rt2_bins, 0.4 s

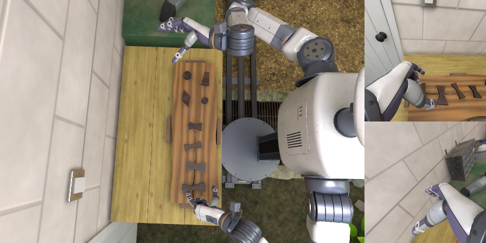R 537 -251 1280, 82 36 -45, 40 -92 1, 96, tips 15 -12 123, 21 106 124, 4 106 125, -13 107 122, -28 104 102. L 412 216 1048, 11 -62 -78, -97 -23 4, 55, tips 15 1 124, 15 -94 125, 7 -44 74, -10 -40 66, -21 -39 60. Base. Camera 490 116 1974, 0 -17 -98, -100 -2 1

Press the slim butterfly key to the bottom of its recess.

0 128 128 128 128 128 128 0 128 128 128 128 128 128 128 128 128 128 128 128 128 128 128 128 129 128 128 128 128 109 128 128 128 128 128 128 128 128 128 128 128 128 128 128 128 128 128 128
